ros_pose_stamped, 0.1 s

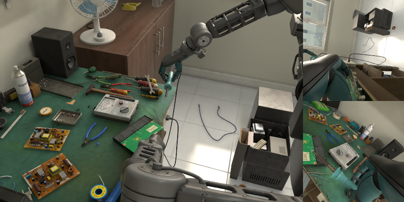R 515 -404 891, 1 -4 -100, 95 31 0, 10, tips 17 37 122, 20 63 125, 4 62 125, -13 60 121. L 515 -91 768, 58 -27 -77, 41 91 -1, 35, tips 15 -12 124, 15 -80 125, 6 -44 73, -10 -40 65. Base. Camera 279 563 1538, 25 -75 -61, -95 -32 2
right_pose: {position: {x: 0.5148, y: -0.4041, z: 0.8914}, orientation: {x: 0.589, y: 0.808, z: -0.014, w: 0.018}}
right_gripper: {position: 0.0100}
right_thumb: {thumb_x: 0.0165, thumb_y: 0.0375, thumb_z: 0.1224}
right_index: {index_x: 0.0202, index_y: 0.0633, index_z: 0.1248}
right_middle: {middle_x: 0.0045, middle_y: 0.0617, middle_z: 0.1246}
right_ring: {ring_x: -0.0130, ring_y: 0.0601, ring_z: 0.1215}
left_pose: {position: {x: 0.5146, y: -0.0906, z: 0.7676}, orientation: {x: 0.197, y: 0.920, z: -0.074, w: 0.330}}
left_gripper: {position: 0.0346}
left_thumb: {thumb_x: 0.0148, thumb_y: -0.0123, thumb_z: 0.1244}
left_index: {index_x: 0.0148, index_y: -0.0801, index_z: 0.1253}
left_middle: {middle_x: 0.0060, middle_y: -0.0437, middle_z: 0.0726}
left_ring: {ring_x: -0.0101, ring_y: -0.0402, ring_z: 0.0652}
base: {forward: 0.0000, left: 0.0000, turn_left: 0.000}

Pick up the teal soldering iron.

right_pose: {position: {x: 0.5150, y: -0.4041, z: 0.8918}, orientation: {x: 0.589, y: 0.808, z: -0.014, w: 0.018}}
right_gripper: {position: 0.0000}
right_thumb: {thumb_x: 0.0161, thumb_y: 0.0615, thumb_z: 0.1114}
right_index: {index_x: 0.0201, index_y: 0.0455, index_z: 0.1184}
right_middle: {middle_x: 0.0042, middle_y: 0.0545, middle_z: 0.1210}
right_ring: {ring_x: -0.0126, ring_y: 0.0569, ring_z: 0.1203}
left_pose: {position: {x: 0.4971, y: -0.0923, z: 0.7685}, orientation: {x: 0.132, y: 0.932, z: -0.050, w: 0.334}}
left_gripper: {position: 0.0320}
left_thumb: {thumb_x: 0.0144, thumb_y: -0.0146, thumb_z: 0.1243}
left_index: {index_x: 0.0149, index_y: -0.0786, index_z: 0.1252}
left_middle: {middle_x: 0.0060, middle_y: -0.0437, middle_z: 0.0727}
left_ring: {ring_x: -0.0100, ring_y: -0.0402, ring_z: 0.0653}
